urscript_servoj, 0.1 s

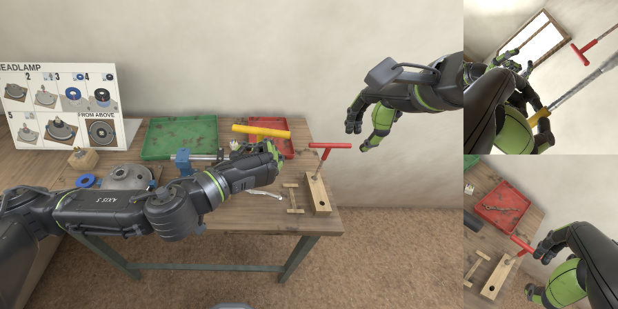R joints 133 68 -108 130 83 -79 61, 407 -249 1077, 0 -1 -100, 100 2 0, 34, tips 15 22 124, 23 72 125, 6 71 126, -10 40 66, -22 39 60. L joints 58 33 -79 137 -11 -49 -19, 415 -63 1051, 97 -26 1, 26 97 0, 2, tips 20 -33 106, 19 -56 108, 7 -46 63, -10 -43 56, -22 -42 51. Torso joints 385. Base. Head 0 47. Camera 102 -1 1354, 68 0 -73, 0 -100 0
servoj([2.3126, 1.1915, -1.8897, 2.2716, 1.4489, -1.3725, 1.0655]) # right
rq_move(164) # right
set_thumb([0.015, 0.022, 0.124]) # right
set_index([0.023, 0.072, 0.125]) # right
set_middle([0.006, 0.071, 0.126]) # right
set_ring([-0.010, 0.040, 0.066]) # right
set_little([-0.022, 0.039, 0.060]) # right
servoj([1.0128, 0.5690, -1.3755, 2.3951, -0.1980, -0.8475, -0.3317]) # left
rq_move(249) # left
set_thumb([0.020, -0.033, 0.106]) # left
set_index([0.019, -0.056, 0.108]) # left
set_middle([0.007, -0.046, 0.063]) # left
set_ring([-0.010, -0.043, 0.056]) # left
set_little([-0.022, -0.042, 0.051]) # left
set_torso([0.385])
set_base([0.000, 0.000, 0.0000])
set_head([0.0009, 0.8219])

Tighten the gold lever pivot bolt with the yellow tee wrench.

servoj([2.3140, 1.1933, -1.8890, 2.2742, 1.4495, -1.3738, 1.0662]) # right
servoj([1.0139, 0.5684, -1.3757, 2.3975, -0.1968, -0.8503, -0.3325]) # left
rq_move(254) # left
set_thumb([0.020, -0.040, 0.103]) # left
set_index([0.020, -0.049, 0.104]) # left
set_little([-0.021, -0.041, 0.052]) # left
set_base([0.000, 0.000, -0.0001])
